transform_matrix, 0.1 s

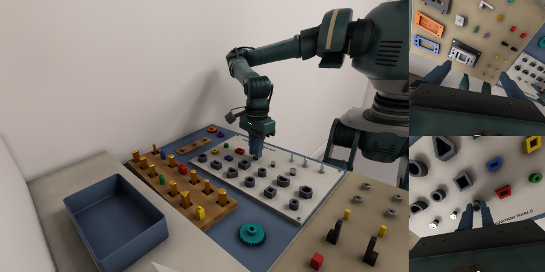R 364 -348 39, 1 0 -100, -46 -89 0, 18. L 523 98 271, 0 0 -100, 0 -100 0, 110. Base. Camera 959 -111 420, -72 -53 -44, -56 83 -8
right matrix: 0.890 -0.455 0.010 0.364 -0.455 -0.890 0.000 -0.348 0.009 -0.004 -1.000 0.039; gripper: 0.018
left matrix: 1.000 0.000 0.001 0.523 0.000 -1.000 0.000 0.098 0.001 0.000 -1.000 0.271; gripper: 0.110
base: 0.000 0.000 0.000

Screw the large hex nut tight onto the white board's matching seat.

right matrix: 0.536 -0.844 0.013 0.364 -0.844 -0.536 0.002 -0.348 0.005 -0.012 -1.000 0.039; gripper: 0.009
